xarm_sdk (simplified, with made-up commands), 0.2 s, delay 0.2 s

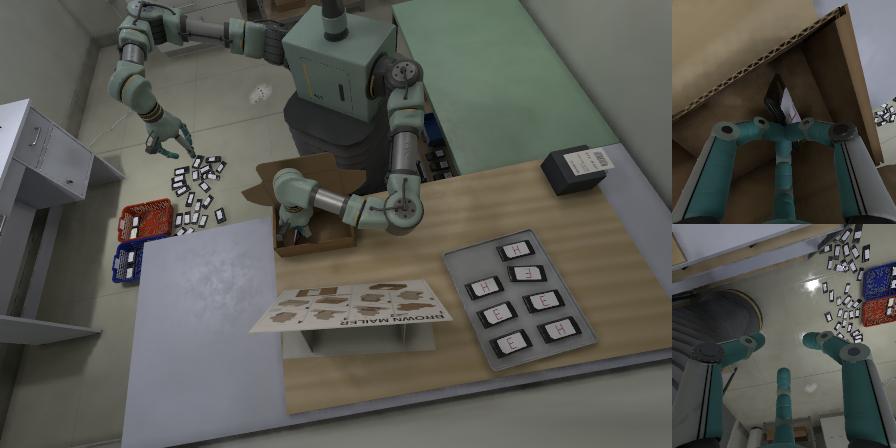R 465 -316 1059, 0 0 -100, -6 -100 0, 50, tips 0 -33 147, 28 16 147, -29 16 147. L 469 85 901, 8 -10 -99, 62 -78 13, 0, tips 0 8 134, 7 -4 133, -4 -3 134. Base. Camera 698 496 1785, -30 -32 -90, -52 84 -13
right.set_servo_cartesian([465.0, -315.7, 1058.7, -179.8, -0.1, -3.4])
right.set_gripper_position(298)
right.move_thumb(0.0, -33.0, 146.7)
right.move_index(28.4, 16.5, 147.0)
right.move_middle(-28.8, 16.3, 147.2)
left.set_servo_cartesian([469.2, 84.9, 900.6, 172.6, 0.1, 38.4])
left.set_gripper_position(0)
left.move_thumb(0.0, 7.6, 134.2)
left.move_index(6.9, -3.6, 133.5)
left.move_middle(-3.7, -2.6, 134.2)
base.move(0.0, 0.0, 0.0)

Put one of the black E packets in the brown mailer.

right.set_servo_cartesian([465.0, -315.5, 1058.6, -179.8, 0.0, -3.4])
right.set_gripper_position(300)
right.move_thumb(0.0, -34.0, 146.8)
right.move_index(28.2, 16.7, 147.5)
right.move_middle(-29.2, 16.4, 147.0)
left.set_servo_cartesian([451.3, 108.1, 860.4, 172.3, 0.0, 38.6])
left.move_thumb(0.0, -0.5, 128.3)
left.move_index(-2.9, 1.6, 126.0)
left.move_middle(6.1, 3.4, 126.4)
base.move(0.0, 0.1, 0.0)
